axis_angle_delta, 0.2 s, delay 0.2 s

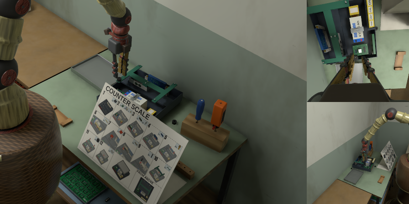R 584 -174 163, 0 0 -100, -92 39 0, 27. Base. Camera -845 -790 1367, 72 22 -66, 36 -93 8

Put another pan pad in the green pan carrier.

position: -5.5 -2.5 2.3; rotation: 0.00 0.01 -1.00 30.2; gripper: 3.0
base: 0.0 0.0 0.0
